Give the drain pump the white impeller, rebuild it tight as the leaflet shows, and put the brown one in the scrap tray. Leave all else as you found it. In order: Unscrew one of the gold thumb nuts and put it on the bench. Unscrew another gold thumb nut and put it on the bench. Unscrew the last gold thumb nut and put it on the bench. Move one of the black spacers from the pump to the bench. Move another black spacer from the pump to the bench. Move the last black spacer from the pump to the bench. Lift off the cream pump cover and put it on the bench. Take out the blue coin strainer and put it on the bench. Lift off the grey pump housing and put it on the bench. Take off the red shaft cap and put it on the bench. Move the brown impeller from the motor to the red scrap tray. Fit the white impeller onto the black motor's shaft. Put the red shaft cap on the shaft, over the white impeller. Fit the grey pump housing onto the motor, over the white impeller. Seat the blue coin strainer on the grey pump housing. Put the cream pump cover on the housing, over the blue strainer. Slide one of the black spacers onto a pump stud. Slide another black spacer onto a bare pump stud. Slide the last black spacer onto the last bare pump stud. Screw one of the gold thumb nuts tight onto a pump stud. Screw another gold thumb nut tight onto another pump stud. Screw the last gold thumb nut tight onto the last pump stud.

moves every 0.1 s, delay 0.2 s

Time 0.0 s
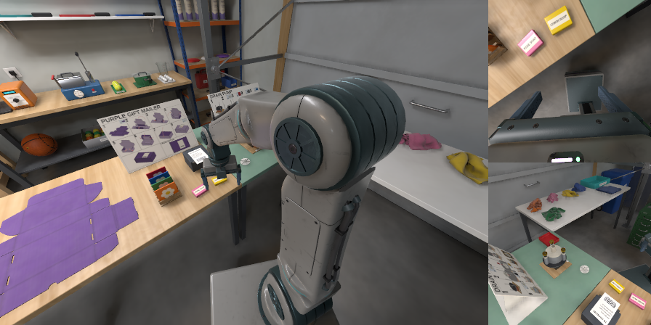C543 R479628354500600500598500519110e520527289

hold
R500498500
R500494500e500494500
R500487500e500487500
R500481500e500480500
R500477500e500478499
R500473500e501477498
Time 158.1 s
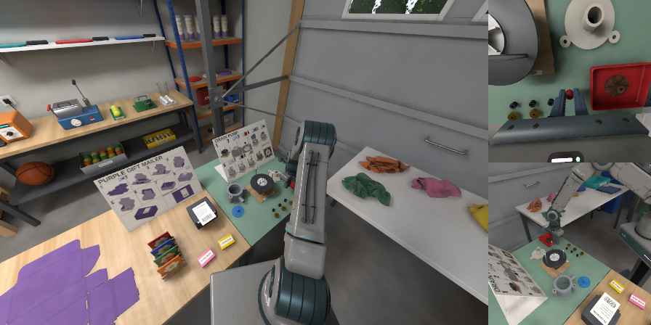C543 R563693408501600500577499563015e549570351

R474453504
R467458504
R459467506
R453478507
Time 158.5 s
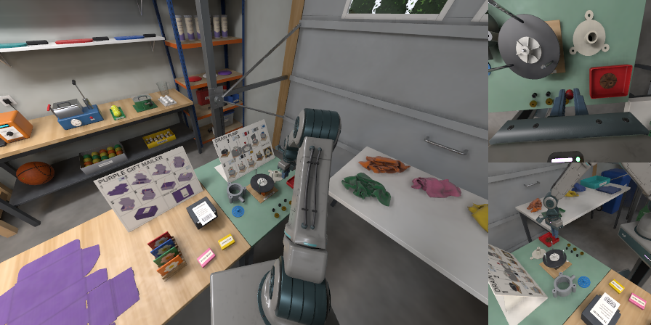C543 R555673409501600500578499563015e543558343

R451496507
R453513506
R463530504
R475539503
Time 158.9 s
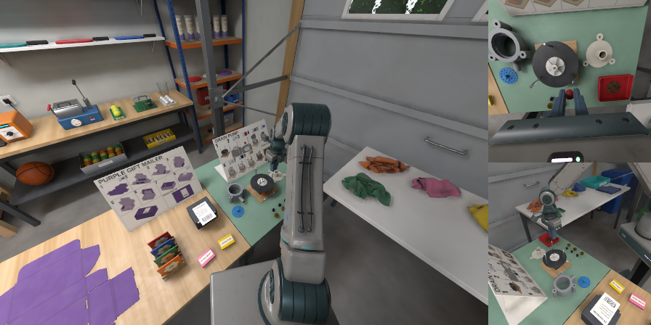C543 R538664411501600500578499563015e534554341

R487535502
R495524501
R499511500
hold
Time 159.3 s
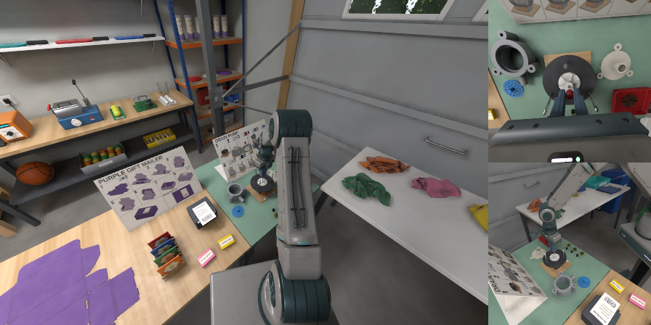C543 R526677413501600499577500563015e528561347

hold
hold
R501502499
R502504499
R502506498
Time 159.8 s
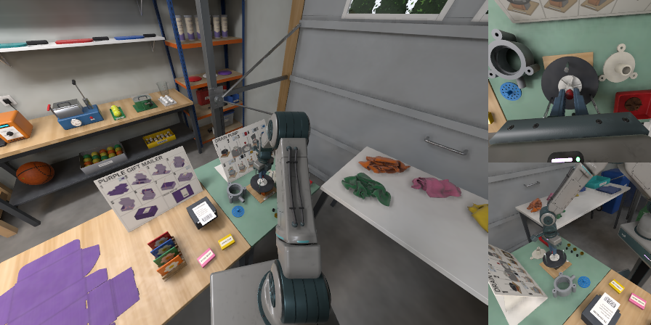C543 R526680413501600500577499563015e528562348

R502506498
R501506499
R500506500
R500506500
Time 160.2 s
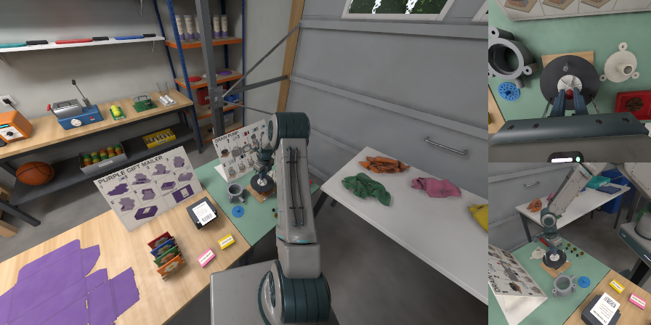C543 R526682412501600500577499563015e528563349

R500506500
R500506500
R500506500
R500507500
